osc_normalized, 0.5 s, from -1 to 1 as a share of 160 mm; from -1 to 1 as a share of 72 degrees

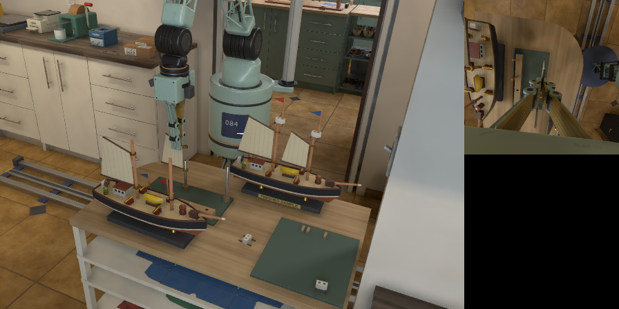R 622 -129 983, 1 2 -100, -96 26 -1, 2. Base. Camera 1814 217 1635, -87 -12 -49, -16 99 4

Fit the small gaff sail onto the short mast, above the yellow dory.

[-0.003, 0.001, 0.284, 0.000, 0.000, 0.000, 1.00, 0.000, 0.000, 0.000]
